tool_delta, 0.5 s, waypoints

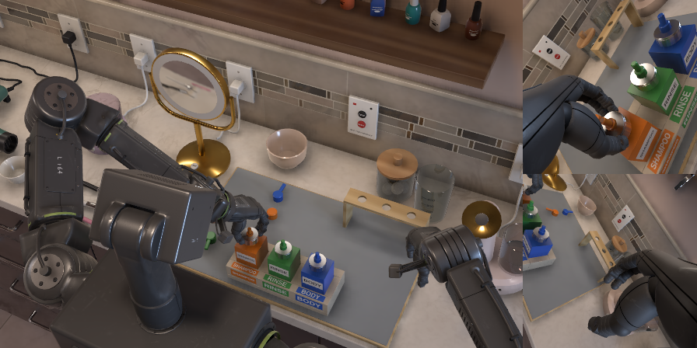R 202 1057 710, 0 100 1, -5 -1 100, 46, tips 12 10 104, 20 68 105, 5 69 106, -8 34 55, -18 33 50. L -97 1197 897, -1 100 -1, -81 -2 -58, 28, tips 13 -18 104, 19 -59 105, 6 -59 105, -9 -36 47, -18 -35 43. Base. Camera 2192, -5 75 66, 100 6 0

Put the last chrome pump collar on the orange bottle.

R499499500500500500499t500500500i501500500m500500500r500500500l500500500 L500500501501499595485t501480495i499509498m499511496r500501500l501501500 B500500500
